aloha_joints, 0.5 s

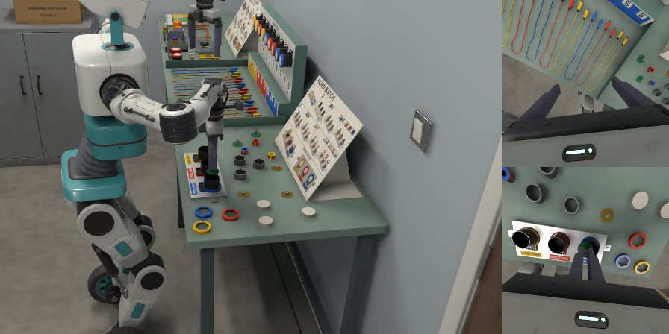R joints 122 71 -117 137 99 -85 70, 309 -273 90, 0 0 -100, -13 -99 0, 10. L joints 145 50 -127 94 -57 97 -116, 434 314 272, -1 -1 -100, 50 -87 0, 128. Torso joints 343. Base. Camera -80 -1683 937, 30 81 -50, 95 -32 5
[2.530, 0.876, -2.217, 1.636, -0.995, 1.694, -2.019, 1.00, 2.126, 1.247, -2.046, 2.384, 1.727, -1.484, 1.222, 0.08, 0.343, 0.000, 0.000, 0.000]

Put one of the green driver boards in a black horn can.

[2.530, 0.876, -2.217, 1.637, -0.996, 1.694, -2.018, 1.00, 2.120, 1.300, -2.057, 2.399, 1.700, -1.502, 1.193, 0.00, 0.343, 0.000, 0.000, 0.000]
